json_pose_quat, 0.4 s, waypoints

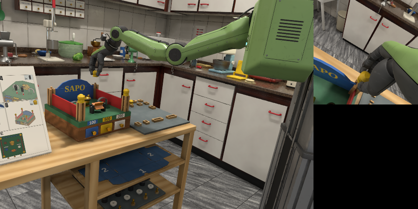R 758 -251 1007, 5 17 -98, 89 -45 -4, 18, tips 15 29 124, 24 61 125, 6 61 125, -10 43 56. Base. Camera 206 815 1225, 21 -94 -28, -96 -25 12
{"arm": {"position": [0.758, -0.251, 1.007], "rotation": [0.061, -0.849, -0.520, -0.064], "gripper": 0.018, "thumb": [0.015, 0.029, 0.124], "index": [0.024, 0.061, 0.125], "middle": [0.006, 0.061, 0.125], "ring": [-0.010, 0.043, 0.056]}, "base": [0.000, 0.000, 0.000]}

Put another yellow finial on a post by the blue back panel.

{"arm": {"position": [0.759, -0.252, 1.006], "rotation": [0.062, -0.849, -0.520, -0.064], "gripper": 0.003, "thumb": [0.017, 0.040, 0.121], "index": [0.023, 0.055, 0.123], "middle": [0.006, 0.057, 0.123]}}
